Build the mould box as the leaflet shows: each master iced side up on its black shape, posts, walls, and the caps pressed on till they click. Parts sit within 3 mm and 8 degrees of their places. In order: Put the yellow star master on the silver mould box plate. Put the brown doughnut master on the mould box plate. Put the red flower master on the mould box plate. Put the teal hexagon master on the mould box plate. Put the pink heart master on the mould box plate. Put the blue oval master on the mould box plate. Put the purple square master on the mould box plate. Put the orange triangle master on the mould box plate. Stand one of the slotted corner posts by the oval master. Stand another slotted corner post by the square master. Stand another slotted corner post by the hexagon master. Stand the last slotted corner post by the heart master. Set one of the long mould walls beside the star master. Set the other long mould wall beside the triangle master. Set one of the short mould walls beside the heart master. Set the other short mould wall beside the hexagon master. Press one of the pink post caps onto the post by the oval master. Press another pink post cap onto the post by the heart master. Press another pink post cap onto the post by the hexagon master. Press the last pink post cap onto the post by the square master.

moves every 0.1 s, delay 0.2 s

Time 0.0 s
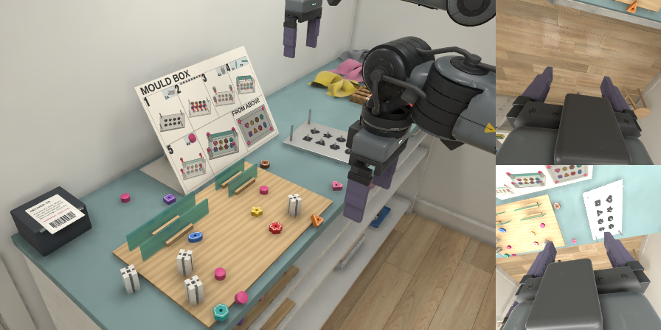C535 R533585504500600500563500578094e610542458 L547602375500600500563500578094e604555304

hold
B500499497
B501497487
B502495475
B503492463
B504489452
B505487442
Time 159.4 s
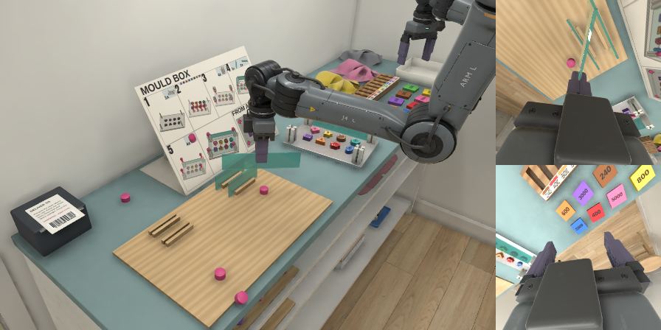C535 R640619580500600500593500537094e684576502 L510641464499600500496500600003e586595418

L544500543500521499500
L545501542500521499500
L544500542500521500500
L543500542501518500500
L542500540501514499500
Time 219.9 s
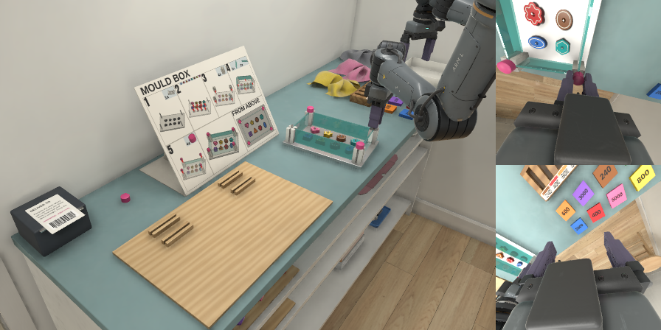C535 R640619580500600500593500537094e684576502 L596647520499600500555500583022e598593431

L501509499
L500507500
L500506499
hold
hold
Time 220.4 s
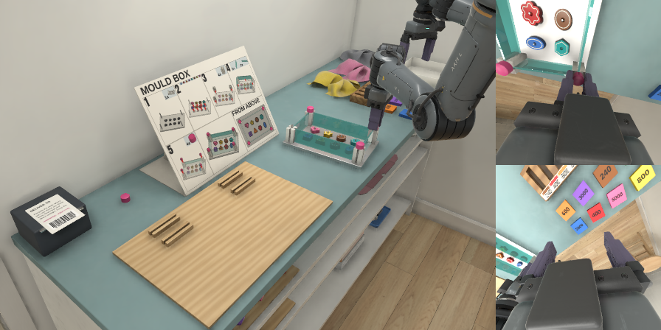C535 R640619580500600500593500537094e684575502 L596649520499600501555500583022e597593431

L500503500500499500515
L500501500500499500507
L500500500500500500500
hold
hold
hold
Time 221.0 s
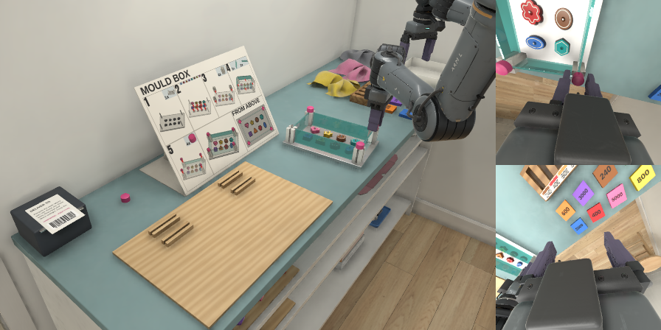C535 R640619580500600500593500537094e684576502 L596649520499600501555500584037e597593431

hold
hold
L500496500
L500491500
L500480500
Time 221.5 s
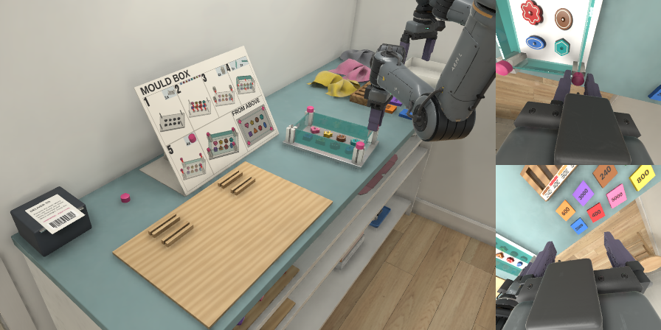C535 R640619580500600500593500537094e684576502 L596648520499600501555500584029e597593431

L500468500
L500463500
L500465500
L500476500
L500487500
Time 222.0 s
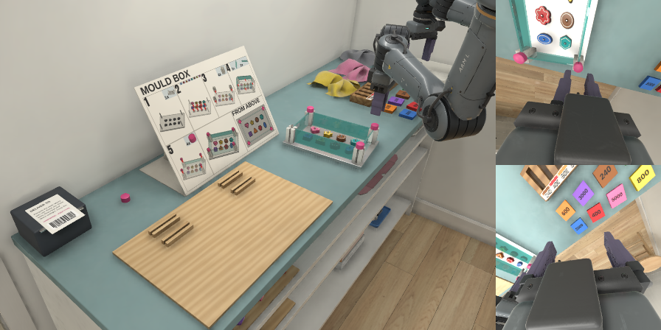C535 R640619580500600500593500537094e684576502 L596632520499600501555500584029e604593433

hold
L500499500
hold
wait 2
Le494502497
Le490502496
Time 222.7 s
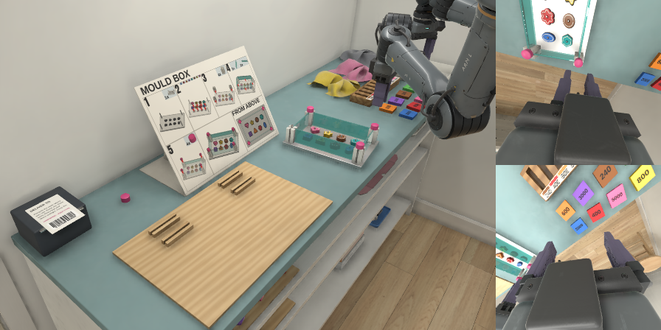C535 R640619580500600500593500537094e684576502 L596629520499600501555500584029e605592433

Le491502496
hold
hold
hold
B499503496
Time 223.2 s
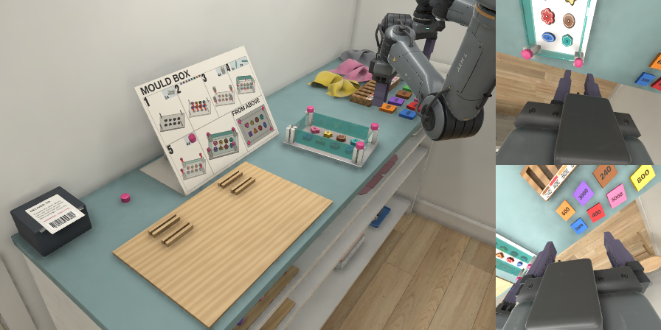C535 R640619580500600500593500537094e684576502 L596629520499600501555500584029e602593432

B497509485
B495517471
B493526457
B492533446
B491538437
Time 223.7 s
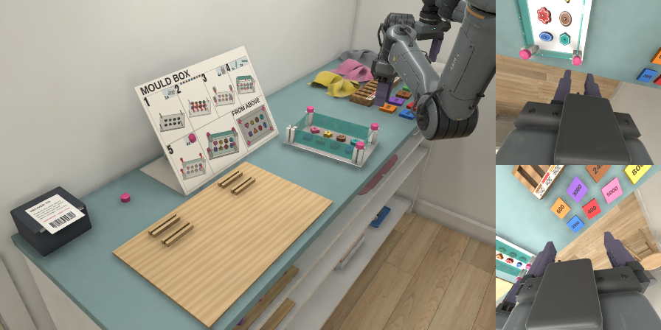C535 R645618578500600500595500531094e684576498 L598629520499600501560500580029e599593432

B490540432
B490542429
B490542430
B490540433
B491535441
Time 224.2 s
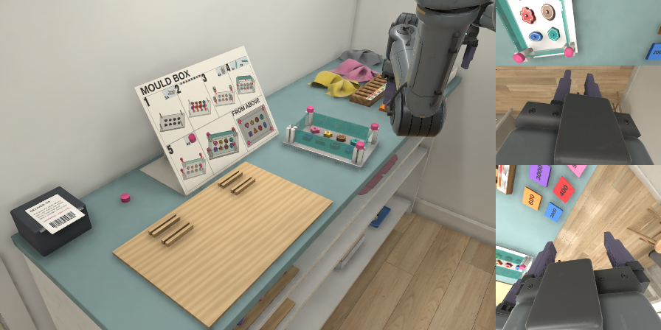C535 R668619562500600500600500504094e683576474 L607629520499600501580500560029e582593436

B493529450
B495522462
B496515475
B498506490
L501500500
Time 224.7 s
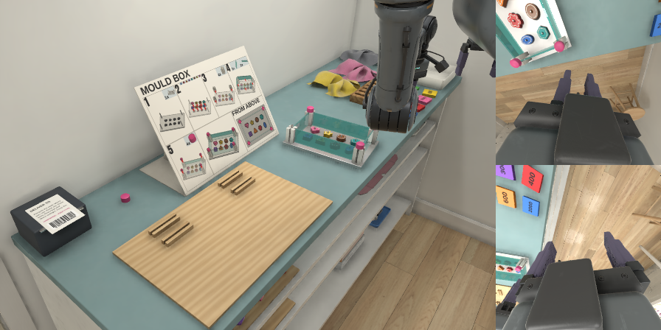C535 R680619550500600500599500487094e679576460 L612629519499600501589500546029e573593440

hold
hold
hold
hold
hold
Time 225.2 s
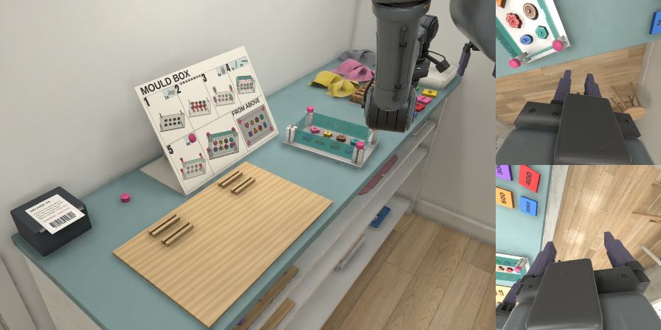C535 R680619550500600500599500486094e680576460 L612629519499600501589500546029e573593440

hold
Le492501502
Le486501504
Le487501506
Le488500507
Le488499508
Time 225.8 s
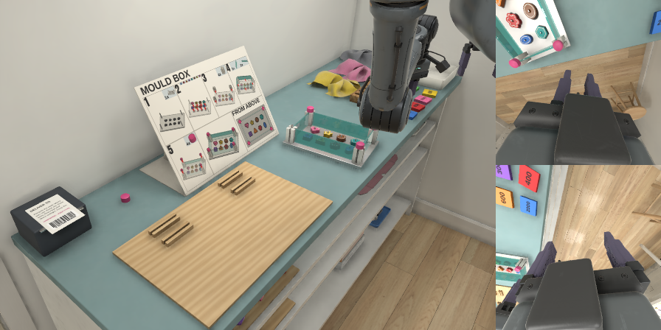C535 R680619550500600500599500486094e680576460 L612629519499600501589500546029e569593442

Le490498509
Le490498510
Le491498511
Le492497512
Le492496513
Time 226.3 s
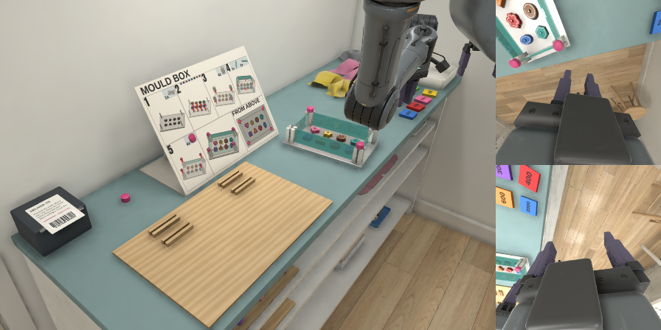C535 R680619550500600500599500486094e680576460 L612629519499600501589500546029e564593446

Le493495514
L499500500500500500508e493495513
L497500498e493498506
L492501494
L480502485
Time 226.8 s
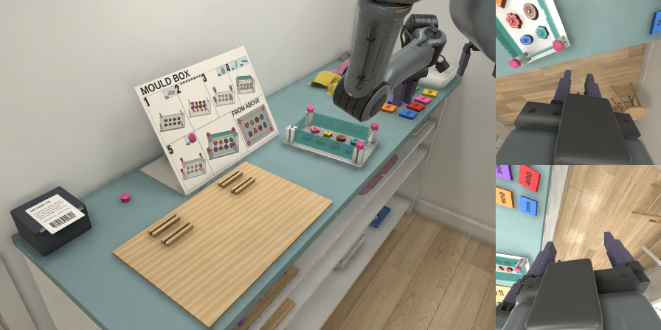C535 R680619550500600500599500486094e680576460 L612629519500600501589500545029e559591453

L468503477
L457506471501501501500
L452508467
L450510466501501501500
L449512466
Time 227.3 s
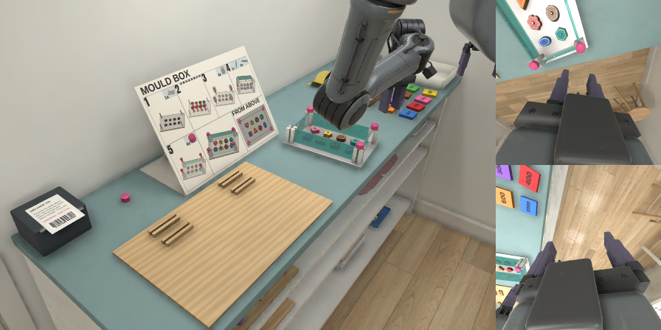C535 R680618550500600500599500486094e680576460 L596630508499600503590500545037e541593439

L449513467501501501500e469495453
L449514467e477493451
L448515467501501501500
L449515468
L450513469501501501500
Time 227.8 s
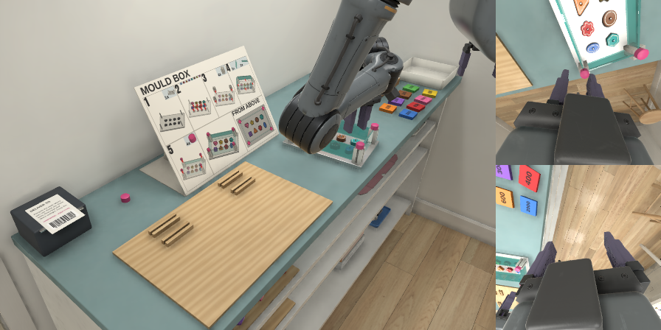C535 R680618550500600500599500486094e680576460 L567637489498600504590499543037e527591411

L448512470
L447510470501501501500
L446508471
L446507471501500502500e560502494
L446505471501501502500e551504511
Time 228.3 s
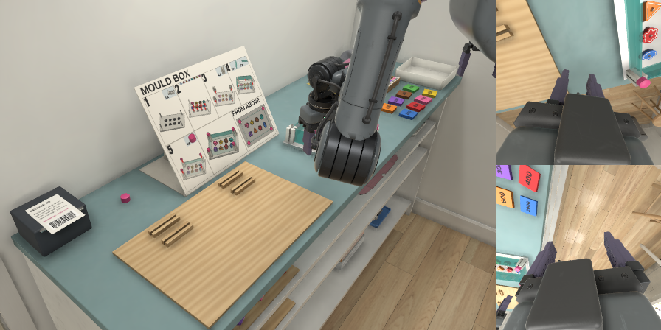C535 R680619550500600500599500486094e680576460 L538643472498600507591499541037e551589387

L446503471e535506522
L446502473500501501500e516509527
L446502475501501501500e503510530
L445502476e494510533
L445502478e488508534
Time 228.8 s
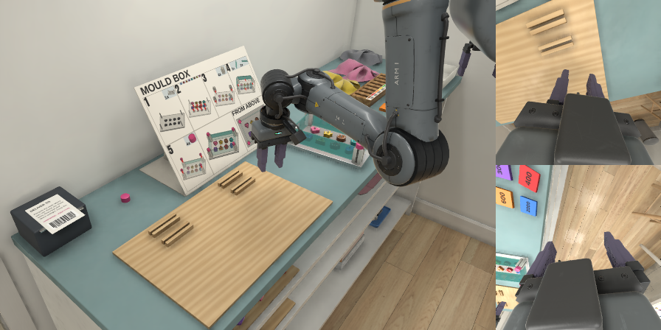C535 R680619550500600500599500486094e680576460 L507644457496600509592500539037e567593398

L444501479501501500500e479507534
L444501481501501501500e470506532
L443501484501501501500e463503531
L441501487
L440501490501501500500
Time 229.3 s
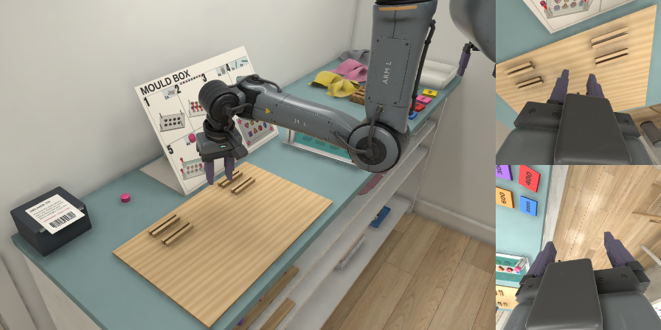C535 R680619550500600500599500486094e680576460 L476645444496599510592500538037e554597416

L440501494
L441501500501501501500
L440501507
L443501513
L452502518501500500500
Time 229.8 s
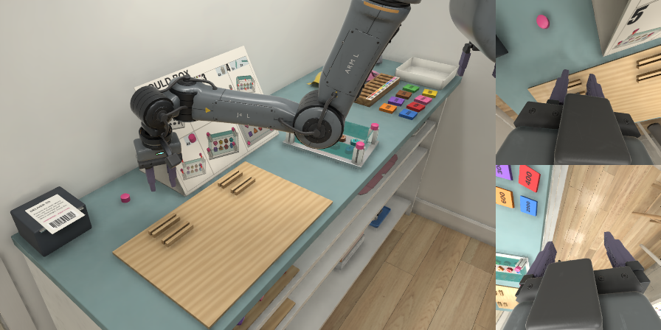C535 R680619550500600500599500486094e680576460 L442645440495599512593500536037e526590433

L464505520e463473522
L479508516
L491508511
L498507505
hold
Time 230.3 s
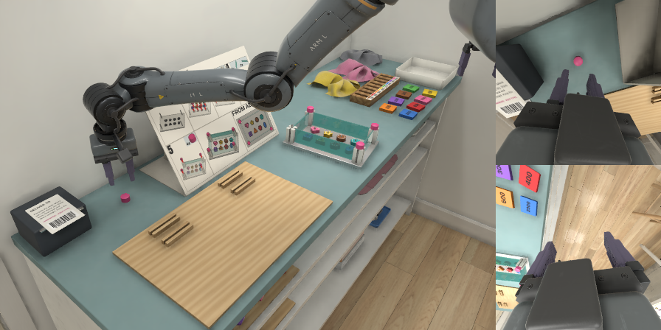C535 R680619550500600500599500486094e680576460 L421647448496599513593499536037e509578442

hold
hold
hold
hold
L499503505
L498507508
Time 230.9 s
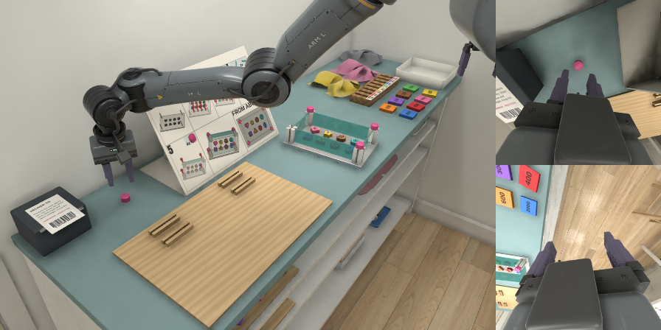C535 R680619550500600500599500486094e680576460 L421648449495599513593499536037e509578442

L498516507
L499524504
L500528502
L500526500500500501500
L500518500
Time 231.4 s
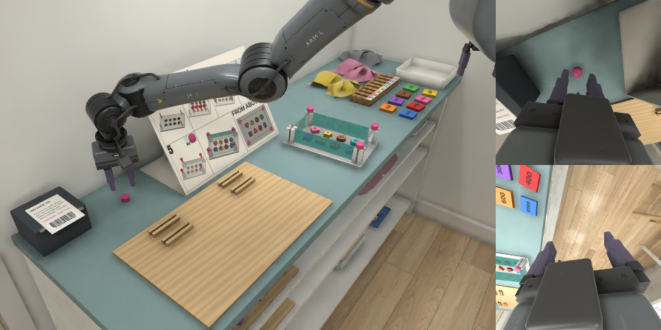C535 R680619550500600500599500486094e680576460 L421657452496599513593499536037e506575444

L500510500500500500463
hold
hold
hold
L501501500
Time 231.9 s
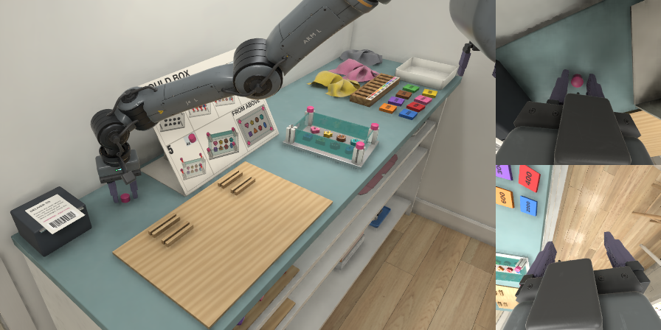C535 R680619550500600500599500486094e680576460 L420663452495599513593500536026e504574443

hold
hold
hold
L502497499
L504490496
L512476489499501500500
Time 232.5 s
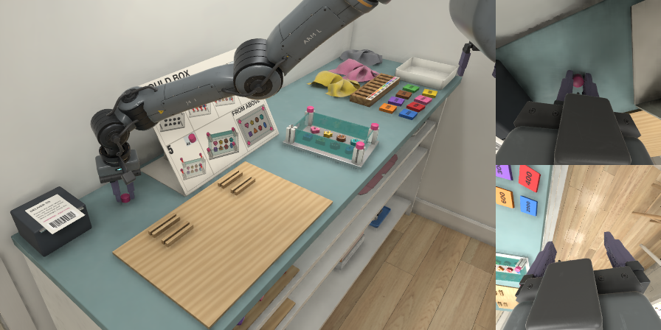C535 R680619550500600500599500486094e680576460 L421663451495599513593499536022e505575443

L524465481
L539462478500501500500
L550465478501502500500
L558478485501502499500
L561490494500502498500e548520464
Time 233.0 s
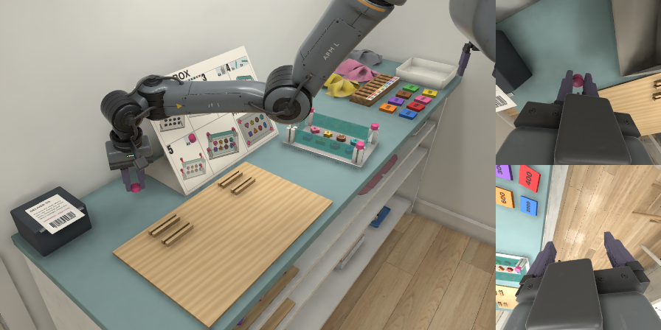C535 R680619550500600500599500486094e680576460 L437645442494599513594501535022e526589434

L561497505500502499500e547514469
L559500515500502499500
L557501524500502499500
L554501530500503499500
L550501535
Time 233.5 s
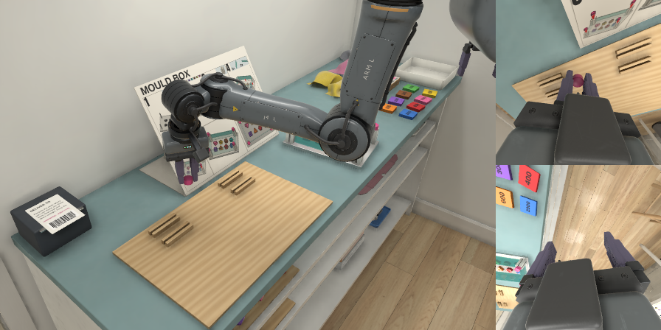C535 R680619550500600500599500486094e680576460 L466643444495599513595501532022e547596420

L547501539501502499500
L545500542e510498485
L543500545500502500500
L539500546500502500500
L538500548500502499500
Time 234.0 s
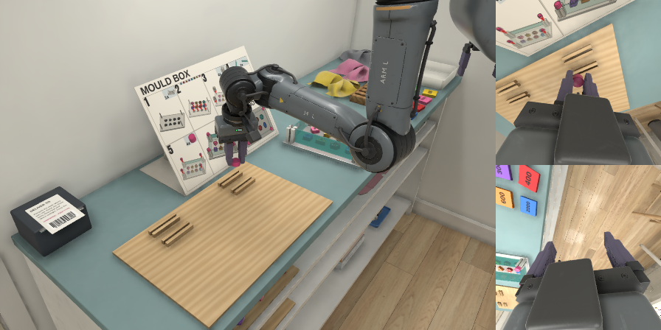C535 R680619550500600500599500486094e680576460 L496643468496599513596501528022e560596409

L537500550501502499500
L535500550501502500500
L535499552500502500500
L533500552500502500500
L531500553501502500500
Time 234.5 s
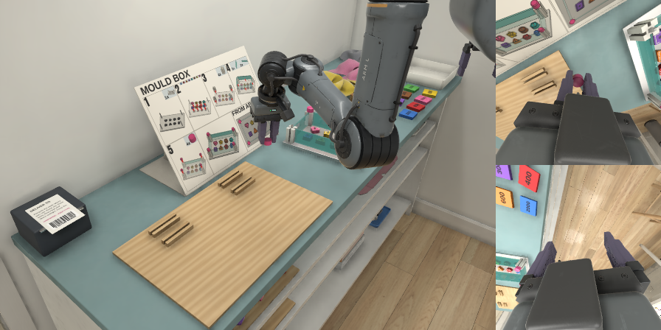C535 R680619550500600500599500486094e680576460 L517643495496599513597500524022e551596413

L530499552e496499543
L525499544
L518500534
L511503520
L506505508500501500500
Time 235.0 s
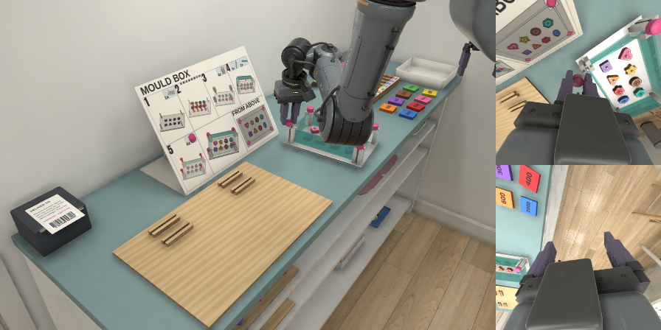C535 R680618550500600500599500486094e680576460 L531643520497599513597500522022e549595433

L502504502
L500502500
L499501500
hold
hold
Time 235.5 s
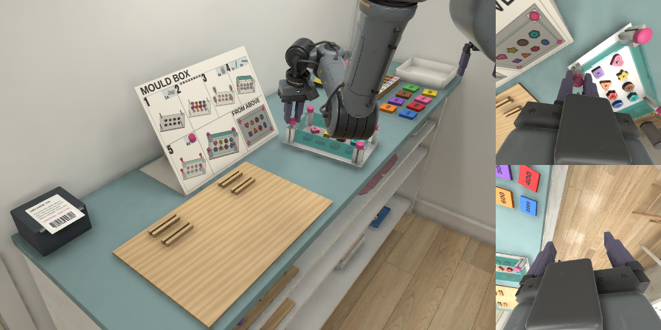C535 R680619550500600500599500486094e680576460 L533645522497599514598500522022e552595435

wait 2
L500501500
L500502501
L501504501
L501505501
L500505500
L499504500
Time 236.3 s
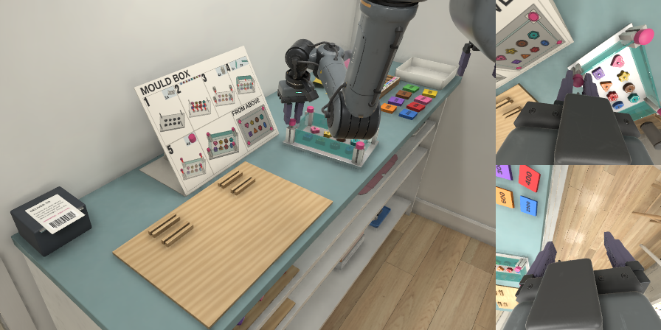C535 R680619550500600500599500486094e680576460 L533646523497599513598500521022e555595436

L500506500
L501506501
L500505501
L500506500
L500506501
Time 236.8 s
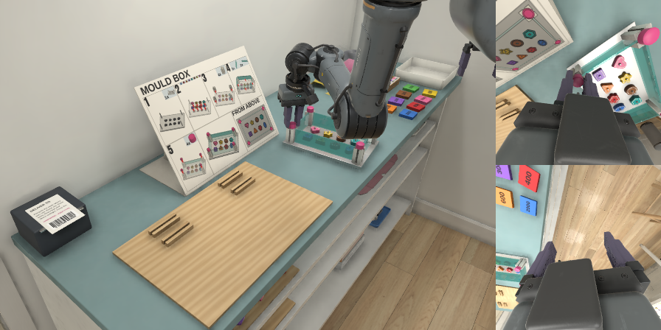C535 R680619550500600500599500486094e680576460 L533648522497599513598500522022e557595436

hold
L500506501
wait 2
L500503501501500500514
L500501501501500500507
L500500501
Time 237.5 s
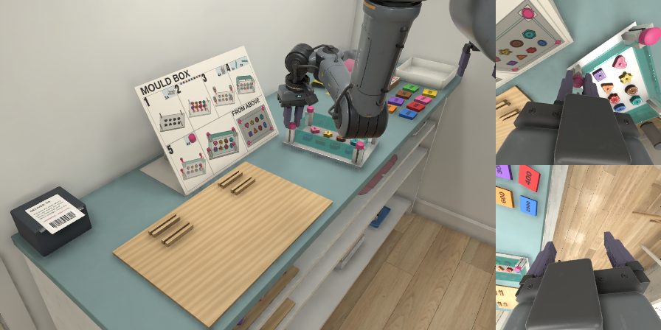C535 R680619550500600500599500486094e680576460 L533649522497599513598500522022e558595436

hold
hold
L501500500
hold
hold
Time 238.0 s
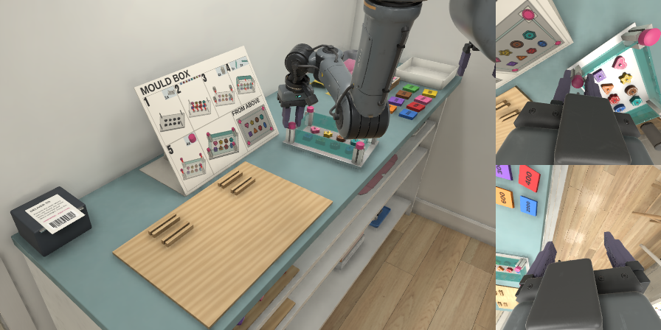C535 R680618550500600500599500486094e680576460 L533649523497599514598500522029e558595436

hold
L499496500
L499493500
hold
Le496501493
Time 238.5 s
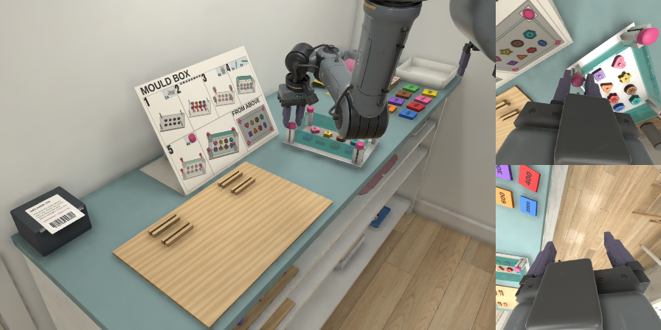C535 R680619550500600500599500486094e680576460 L533647522497599514598500522029e556595436

L501500500e498502489
Le499501490
Le501501491
hold
L500497500500500500540e500500493
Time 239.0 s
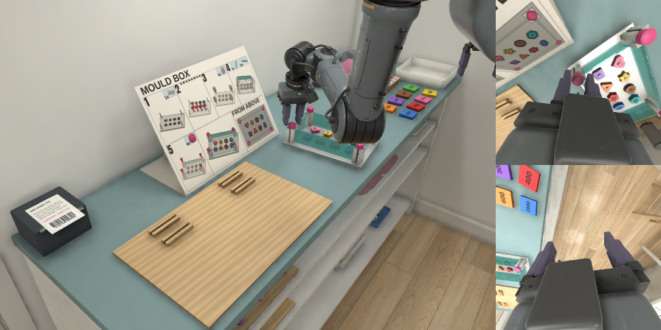C535 R680619550500600500599500486094e680576460 L533647523497599514598500522029e555596431

L501482502500500500540e492500493
L500469504500500500540e483499501
L502464514500500500536
L505466525
L507476532
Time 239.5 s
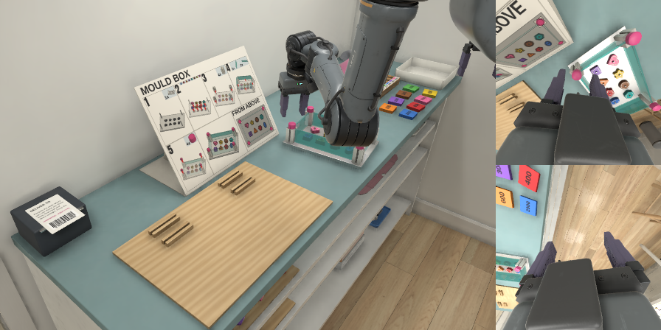C535 R680619550500600500599500486094e680576460 L533635525496599514598501522063e548596432

L507488532
L505496523
L503499512
L501501504
hold
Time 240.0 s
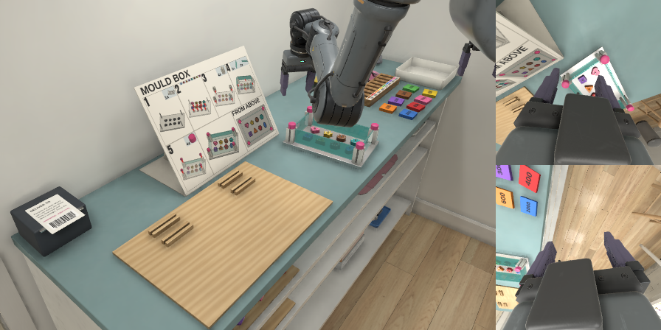C535 R680618550500600500599500486094e680576460 L536628539497599513598500522070e547593445

L500500500
hold
hold
hold
hold
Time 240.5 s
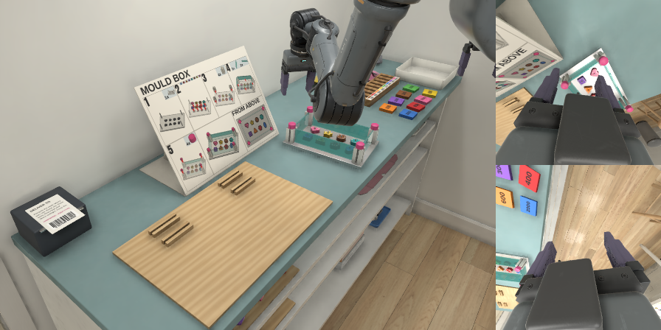C535 R680619550500600500599500486094e680576460 L536629539497599513598500522070e547592446

hold
hold
hold
hold
hold
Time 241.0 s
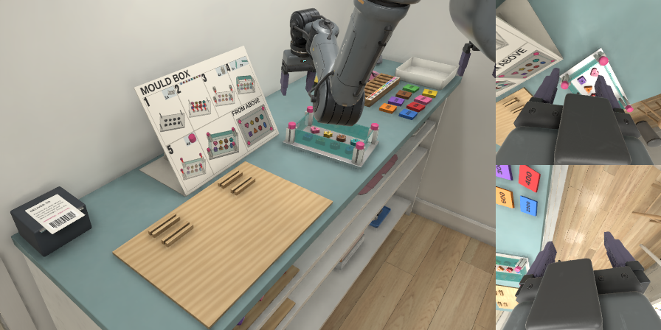C535 R680619550500600500599500486094e680576460 L536629539497599514598500522070e547592446

done
